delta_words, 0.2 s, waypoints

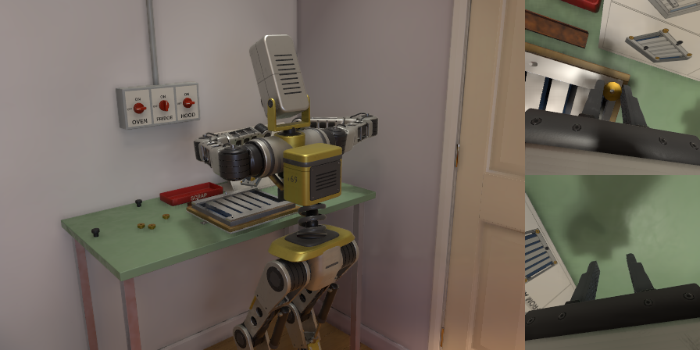R 150 564 2079, 0 100 0, 61 0 -79, 42. L -60 558 1979, -23 94 25, 73 0 68, 26. Base. Camera 652, -1 27 96, 100 3 0

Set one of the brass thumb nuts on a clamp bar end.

R right 0 L down 16 tipaway 0 close 26 B500500500
